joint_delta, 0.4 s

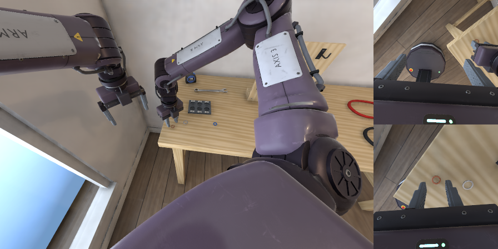R joints -59 144 36 100 -52 19 149, 502 -251 37, 0 0 -100, 0 -100 0, 36. L joints 137 -15 -134 76 -40 56 -171, 504 -91 204, 0 0 -100, 0 -100 0, 110. Torso joints 712. Camera 116 -48 566, 49 -38 -79, -61 -80 0

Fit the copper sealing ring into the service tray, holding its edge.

R478505498489514488500500
